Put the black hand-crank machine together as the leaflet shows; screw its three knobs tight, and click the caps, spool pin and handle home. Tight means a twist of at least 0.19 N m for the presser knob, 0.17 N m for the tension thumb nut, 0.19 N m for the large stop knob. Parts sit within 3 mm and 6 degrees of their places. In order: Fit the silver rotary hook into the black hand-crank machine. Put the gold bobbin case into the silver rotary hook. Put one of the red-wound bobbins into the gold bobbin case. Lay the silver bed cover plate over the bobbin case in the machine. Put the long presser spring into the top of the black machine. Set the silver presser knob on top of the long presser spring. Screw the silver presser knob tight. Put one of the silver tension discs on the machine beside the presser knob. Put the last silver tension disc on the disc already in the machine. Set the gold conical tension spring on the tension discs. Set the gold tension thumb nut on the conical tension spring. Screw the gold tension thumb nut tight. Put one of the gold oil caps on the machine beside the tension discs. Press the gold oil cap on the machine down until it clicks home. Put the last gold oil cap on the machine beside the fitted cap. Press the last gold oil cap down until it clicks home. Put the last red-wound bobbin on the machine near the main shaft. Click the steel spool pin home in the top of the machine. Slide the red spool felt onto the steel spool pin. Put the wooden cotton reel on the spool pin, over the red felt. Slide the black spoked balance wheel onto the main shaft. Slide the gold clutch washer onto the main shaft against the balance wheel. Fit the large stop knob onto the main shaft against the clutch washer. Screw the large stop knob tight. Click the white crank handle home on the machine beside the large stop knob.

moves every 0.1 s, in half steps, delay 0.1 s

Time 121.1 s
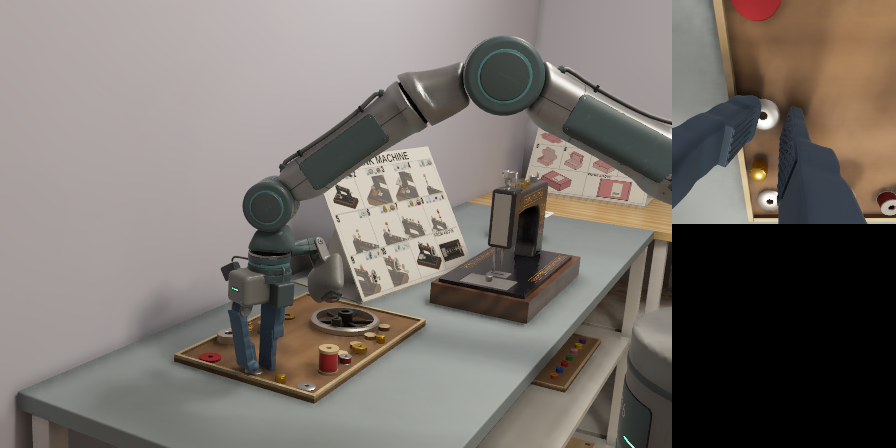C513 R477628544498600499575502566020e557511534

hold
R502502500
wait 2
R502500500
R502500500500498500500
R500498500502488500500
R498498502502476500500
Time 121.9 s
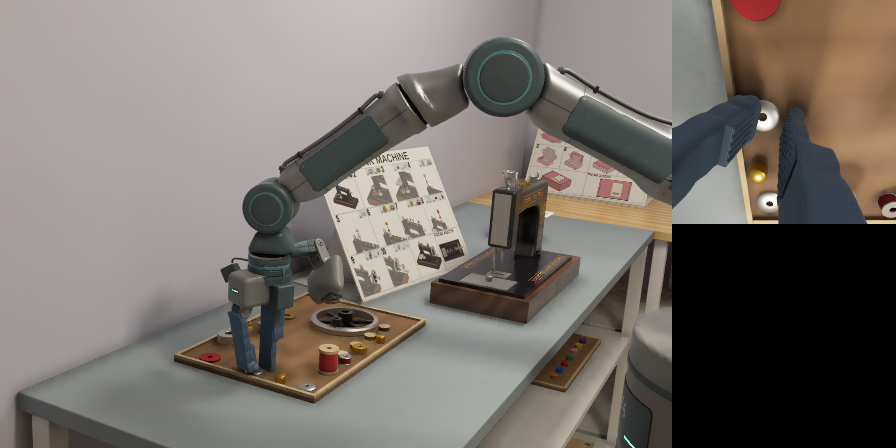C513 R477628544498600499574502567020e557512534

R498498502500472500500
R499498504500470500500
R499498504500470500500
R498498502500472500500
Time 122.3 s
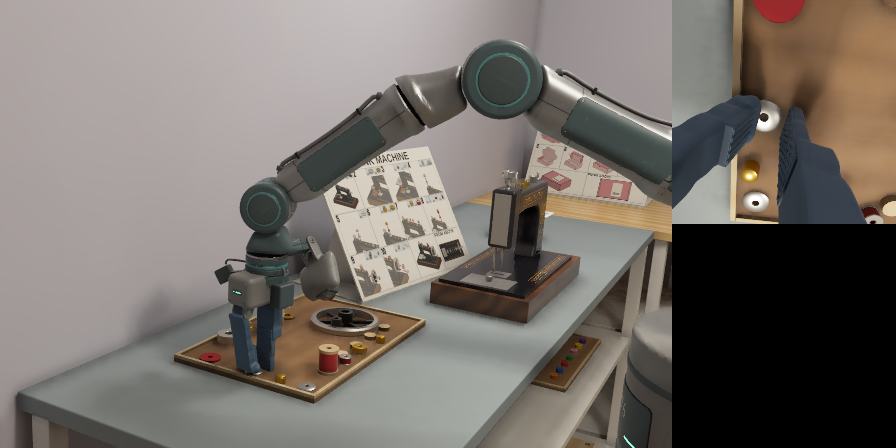C513 R476628545499600499559502581020e557513535

R495498495502484498500
R494498487507494497500
R494496485
R496496489
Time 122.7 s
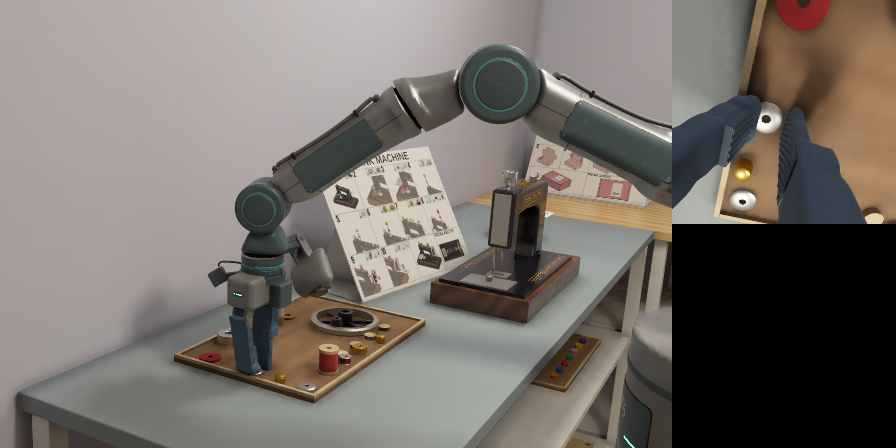C513 R475628544500600501550498586020e556514533

R501496496
R501494496
R501490496
R499486494
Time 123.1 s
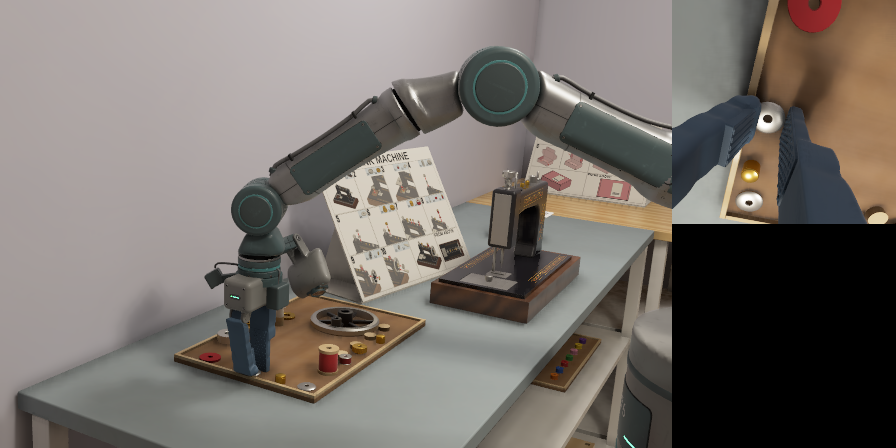C513 R474627543501600502550498586020e556514532

R497484491
R496482489
R494482487
R494484487
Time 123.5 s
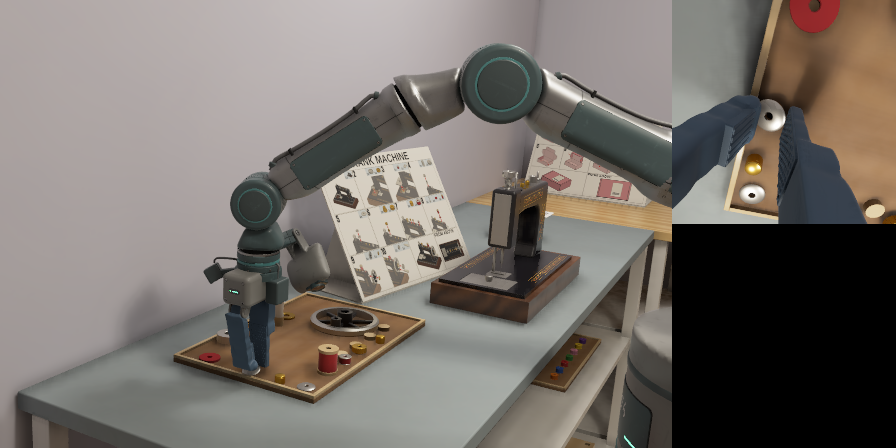C513 R474625542501600502550498586020e556513532

R494492487
R496500489
R496508489498500502500
R496512489496500501496
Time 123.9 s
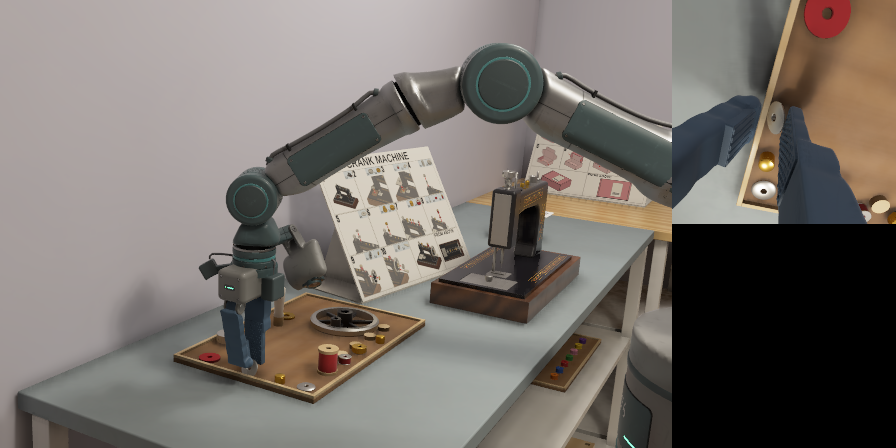C513 R472623540501600502551498586020e556514531

R497512491498500502500
R499510494
R501506496
hold
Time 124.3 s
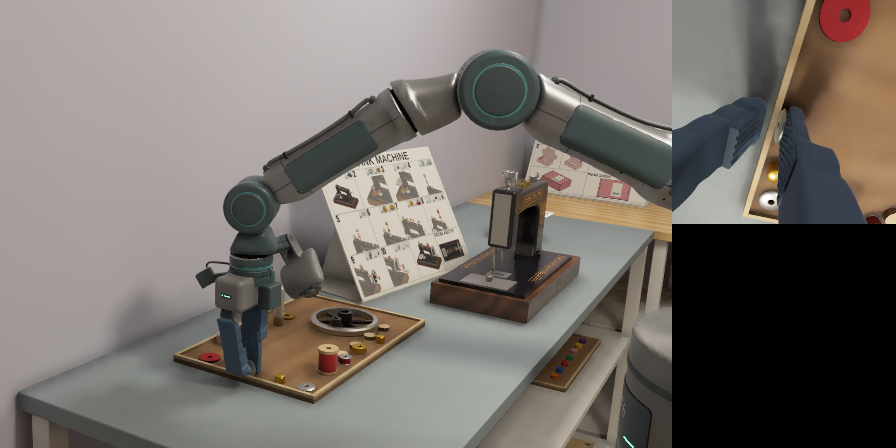C513 R471627538500600500550500586016e555516530

hold
R502496500500500500484
hold
hold
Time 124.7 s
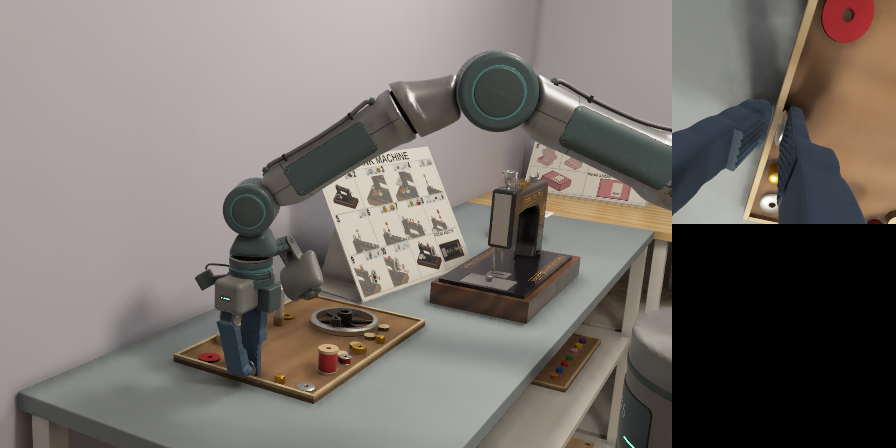C513 R471627538500600500550500586003e555516530

hold
R502496500495500503500
R502490498489500506500
R502488500489500506500
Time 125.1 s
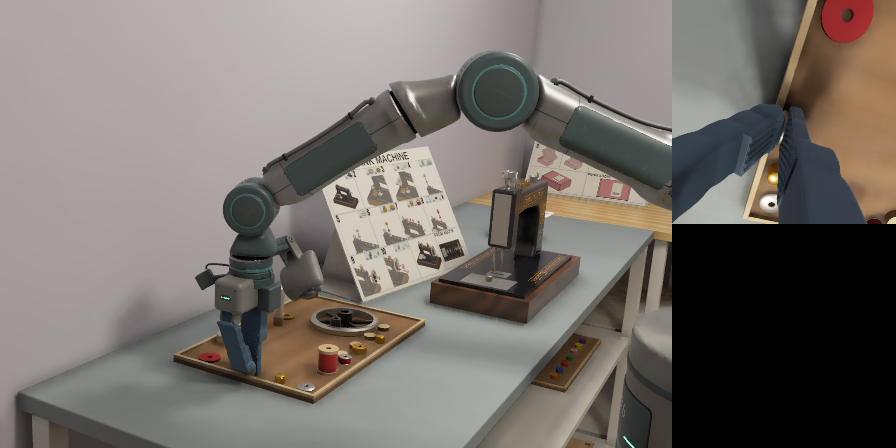C513 R471627538498600498550502586003e555515531

hold
hold
R502498498500500502500
hold
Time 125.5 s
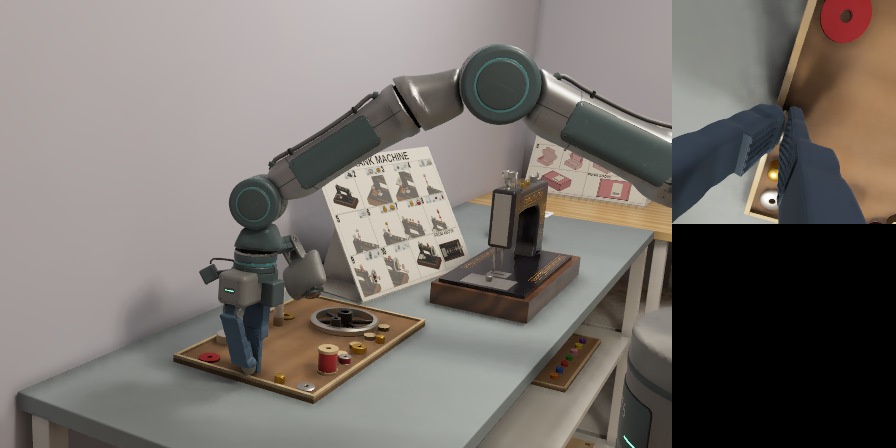C513 R471626538497600494550507586003e556514532

R502496500
R504488501500502500500
R504474501500504500500
R515458505500514500500
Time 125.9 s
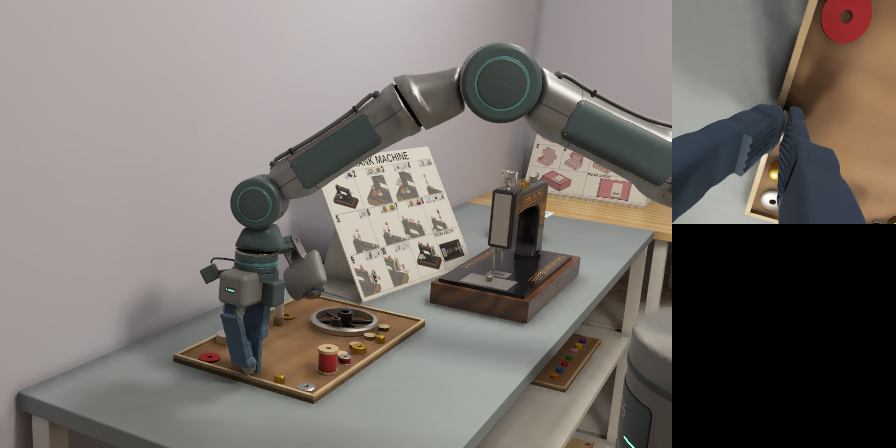C513 R471624538496600494551507586003e557512532

R533450510498528502500
R548452516496540501500
R558464520495548503500
R560480520495552503500
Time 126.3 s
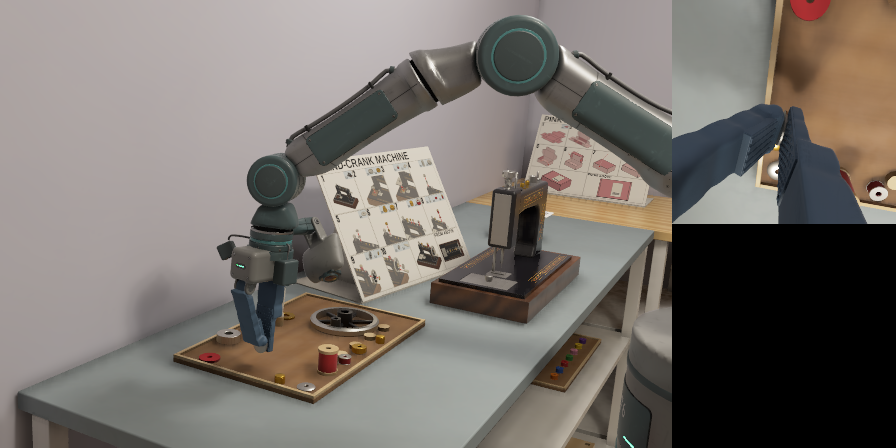C513 R478615540493600493569510572003e565499534

R560486518497552504500
R558490520498552502500
R558492520497552504500
R561498520497552504500
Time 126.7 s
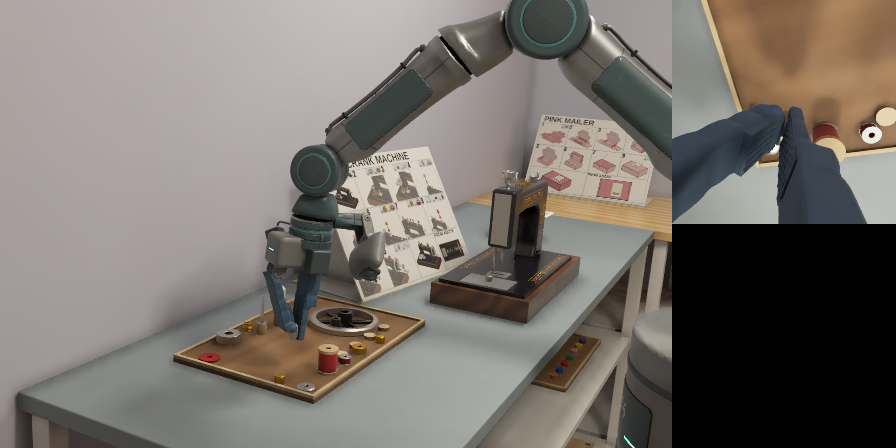C513 R490613545487599495590514541003e573489535

R567500521499552504500
R567506521499544504500
R560512520500532502500
R544518515500520500500
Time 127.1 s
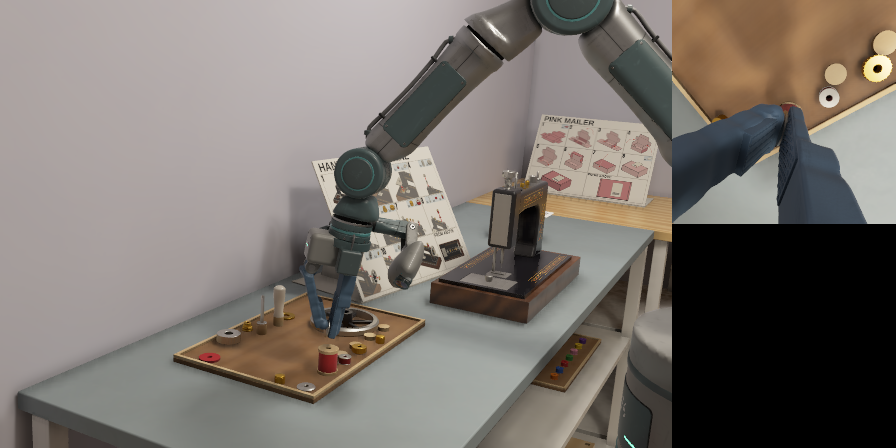C513 R504614549482598498598518508003e580482537

R523520508
R510516502
hold
R502500498
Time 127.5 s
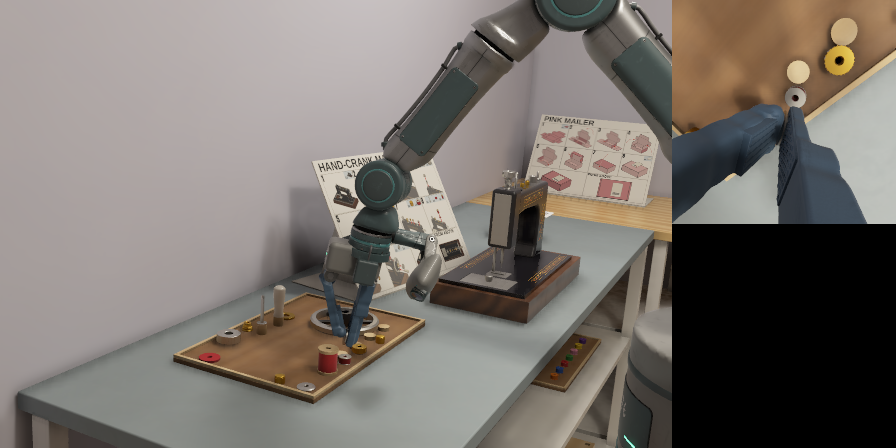C513 R508618551483598500598517502003e580483537

hold
hold
hold
R500504512
R500510522500502500500
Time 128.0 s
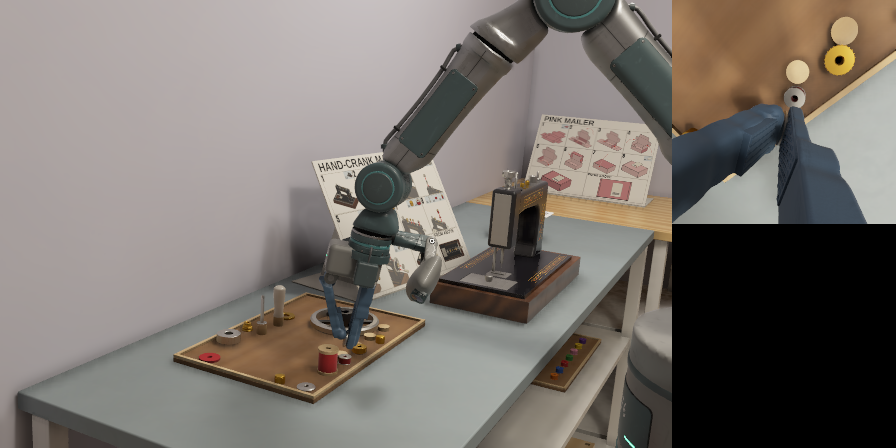C513 R508619552483598500598517502003e579483538

R501518520
R500522510
R502518502502500502500
R500510500502500502521
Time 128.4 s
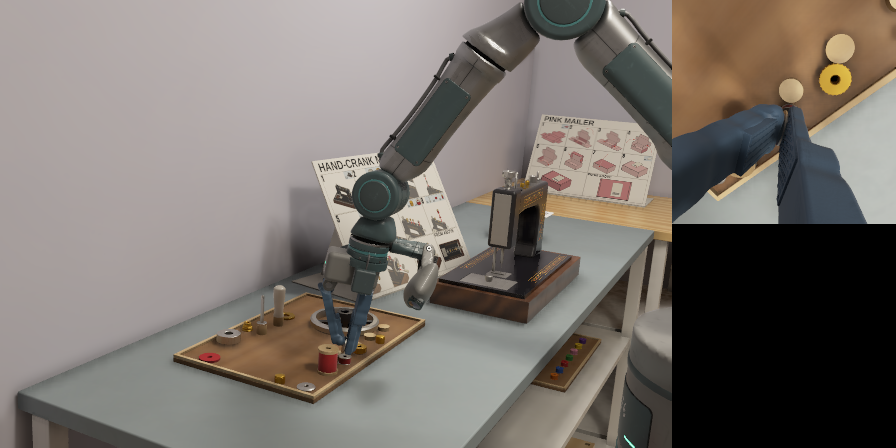C513 R507623555482598500598518501003e577486540

R502502498
hold
hold
R502498498500500498500
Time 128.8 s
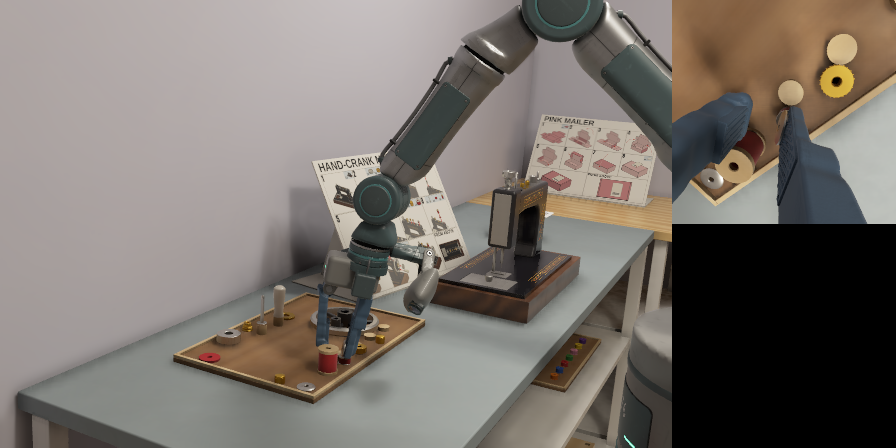C513 R507624555482598500598518501027e577486540

R508498499500500490500
R512498500499500482500
R514500500500500476500
R516500499501500472503
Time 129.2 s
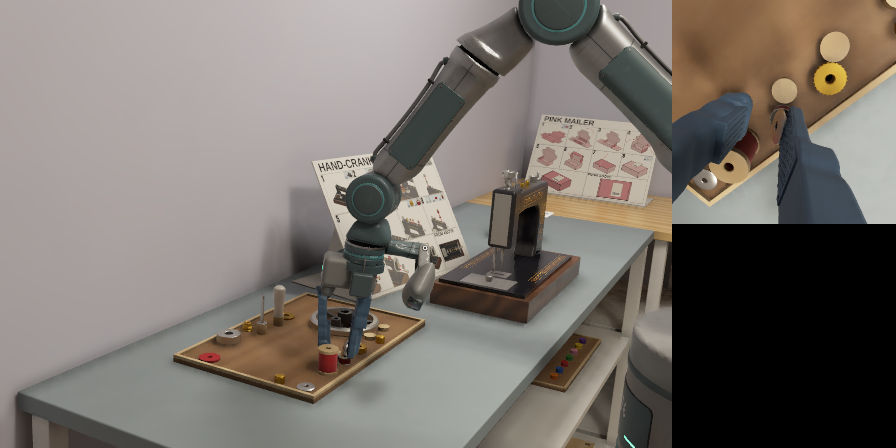C513 R509624555493600500600507501027e575488540

R516498499501500472500
R514498500501500472500
R510502500500500476500
R506506499501500482500
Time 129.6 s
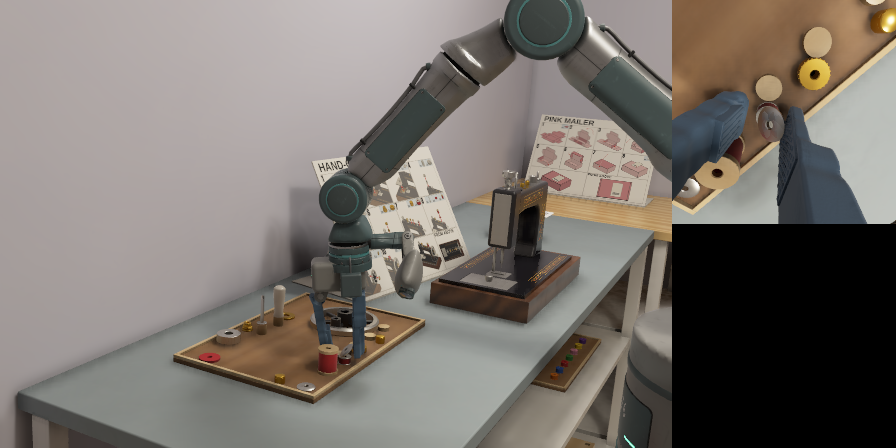C513 R512625555513599500599487501030e570494540

R502504498500500490500
R500500498
hold
hold
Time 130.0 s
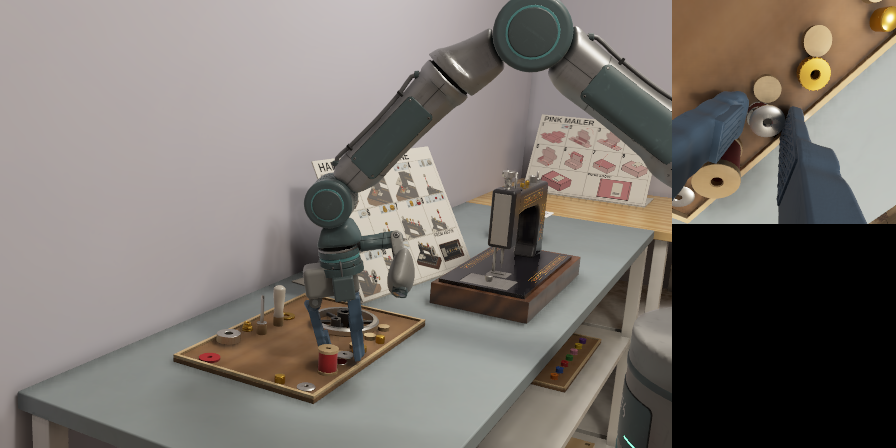C513 R512626555518598500598482501030e568496540

R502498500500500500496
hold
R502498500500500500492
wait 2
R500498498
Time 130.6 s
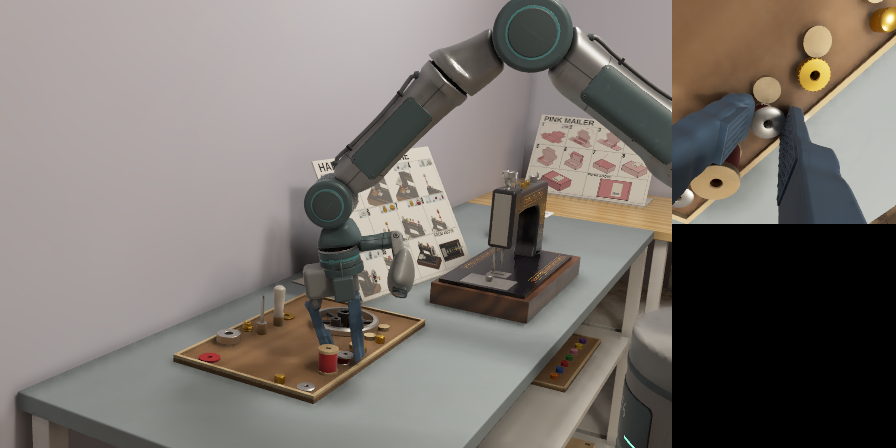C513 R512626555518598500598482501025e568497540

hold
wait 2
R502484498
R502468500
R502448500
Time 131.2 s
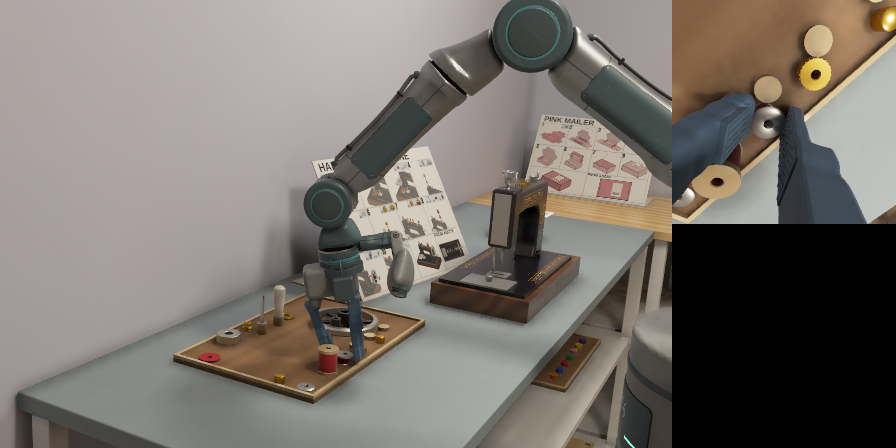C513 R512624555518598500598482501025e569495539

R504434501
R509422506500504500500
R514416512500508500500
R522414524500510500500
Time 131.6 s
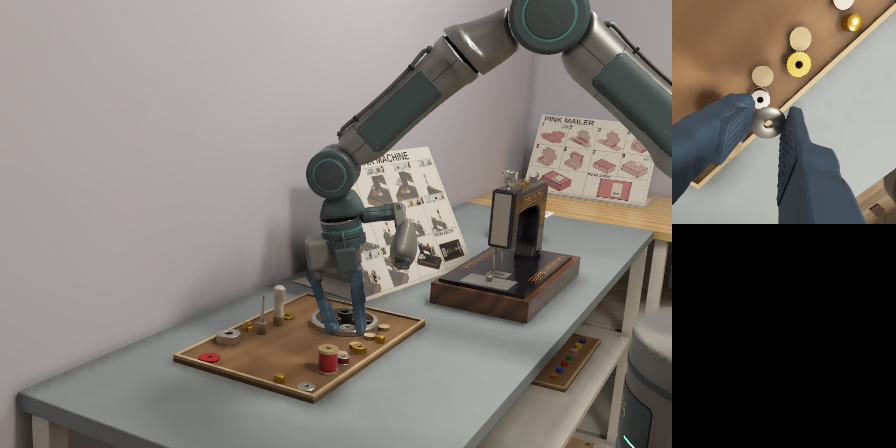C513 R513610556518598500598482499025e576487539

R529414533500512500500
R537416545500516500500
R546418552500518498500
R556420564500520498500
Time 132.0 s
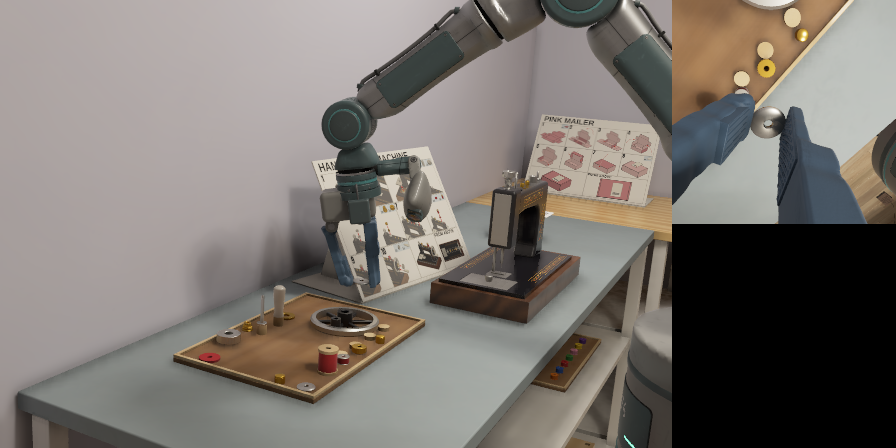C513 R519593564517599498598483489025e587478542

R564422576500524498500
R571428583500526500500
R575436587500528500500
R576442590502528498500
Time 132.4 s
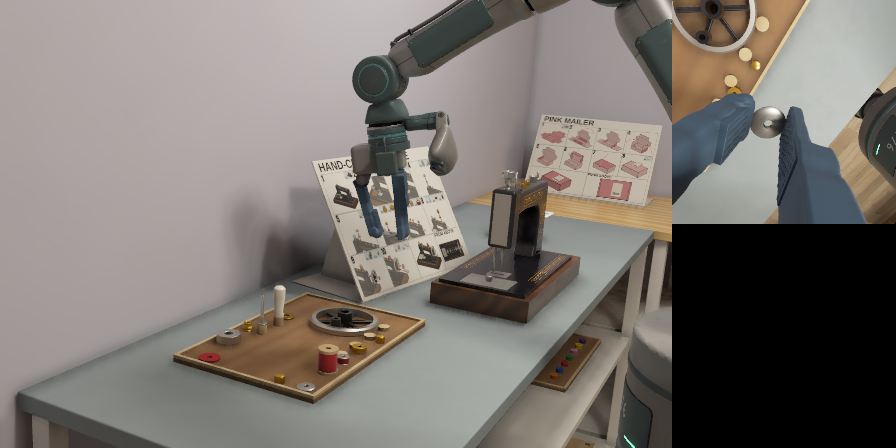C513 R533577580516599494595483472025e600470547

R576446592502528498500
R578452592500528498500
R580456594500530498500
R581460597502530498500
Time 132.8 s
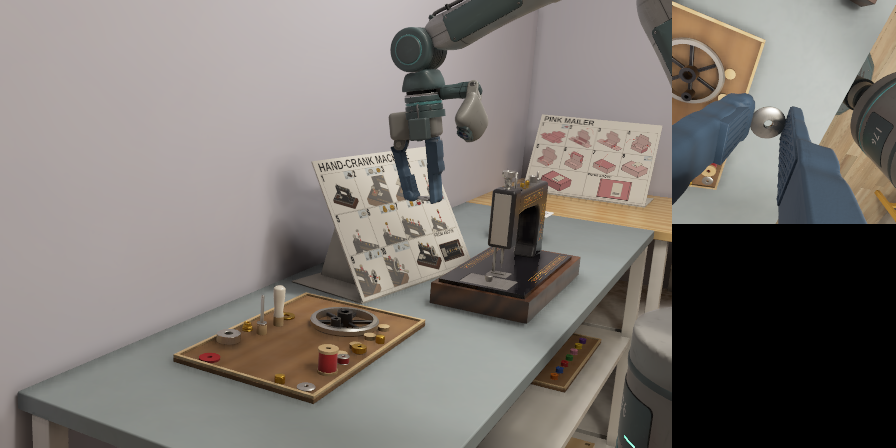C513 R549567600515598490587482453025e610468553

R581462597502528498500
R581466597502526498500
R581472597500526498500
R581476599500526498500
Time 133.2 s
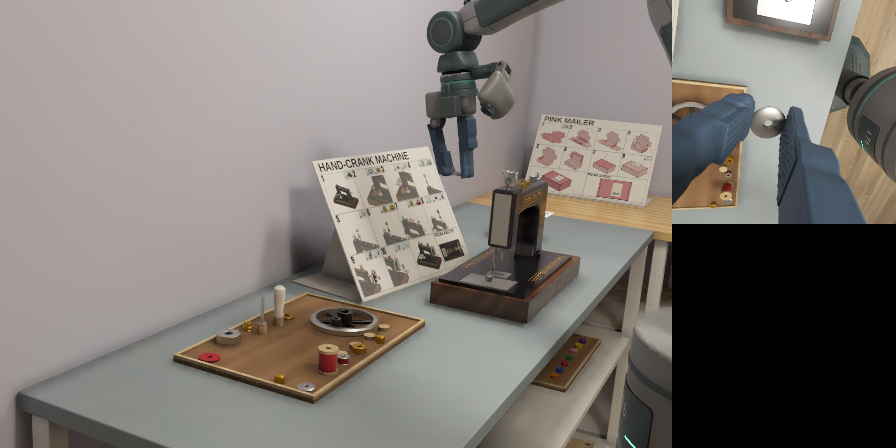C513 R563560618513598488576482438025e615467558

R583478599502524498500
R583484599502520500500
R581490597502518500500
R575500587502516498500
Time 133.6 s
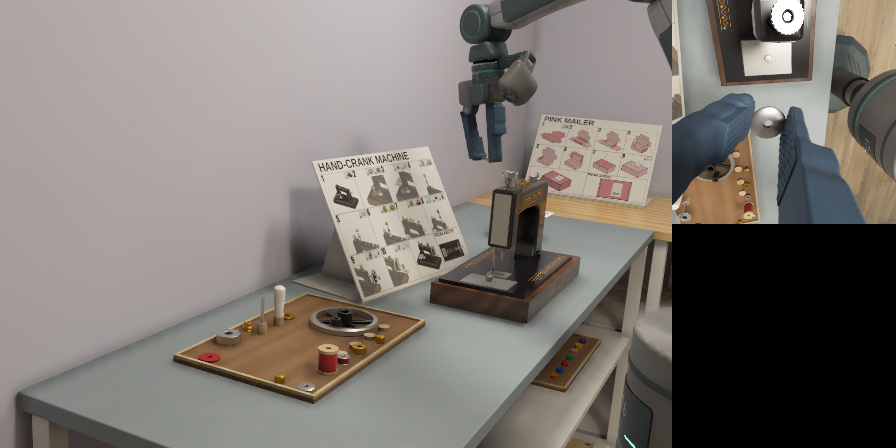C513 R582556642511598485563482425025e621472572

R564510576502512498500
R549520557
R536530542
R521530522
